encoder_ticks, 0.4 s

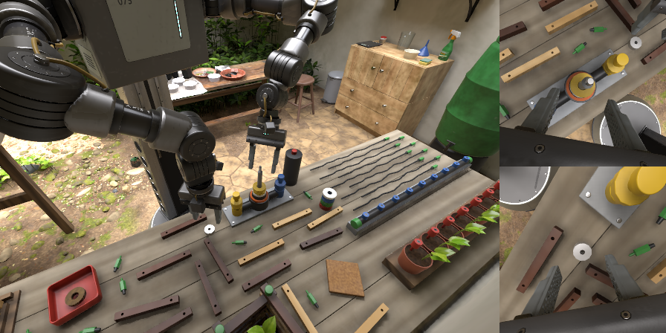R joints 85 15 -121 93 -58 -6 -137, 495 -146 76, 0 0 -100, 83 56 0, 58. L joints 90 22 -117 106 -40 -15 -74, 517 60 154, 21 -37 -90, -88 -48 0, 60. Torso joints 867. Camera 864 -336 627, -53 52 -67, 70 71 0
3019,2223,672,3101,1388,1982,485,58,3070,2296,720,3250,1596,1872,1207,60,867

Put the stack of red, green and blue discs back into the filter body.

3019,2222,672,3098,1388,1983,484,58,3080,2364,725,3243,1581,1873,1247,65,867
